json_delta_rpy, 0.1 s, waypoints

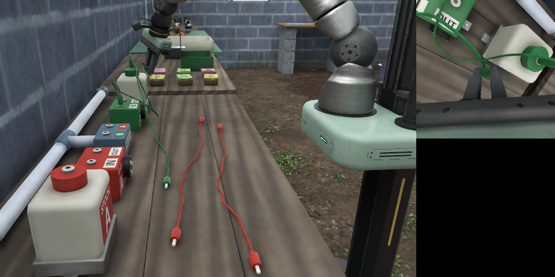R 595 -334 167, 29 -18 -94, 57 -76 32, 13. Base. Camera 507 926 397, -9 -93 -37, -100 9 0

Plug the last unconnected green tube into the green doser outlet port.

{"arm": {"position": {"x": 33.5, "y": 37.1, "z": 10.0}, "rotation": {"roll": 11.2, "pitch": -9.6, "yaw": -11.6}, "grip": 0.00}, "base": {"forward": 0.0, "left": -0.6, "turn_left": 0.0}}
